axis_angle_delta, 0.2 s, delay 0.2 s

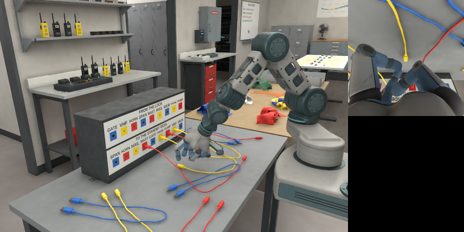R 528 101 50, 52 1 -86, 60 71 36, 34, tips 0 -25 127, -23 0 98, 0 29 157, -28 0 157. Base. Camera -8 963 571, 54 -78 -31, -83 -56 -2

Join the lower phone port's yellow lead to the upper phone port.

position: 0.1 0.0 -3.4; gripper: 3.4; index: 0.0 0.0 0.0; middle: 0.0 -0.1 0.0; ring: 0.1 0.0 -0.1
base: 0.0 0.0 0.0
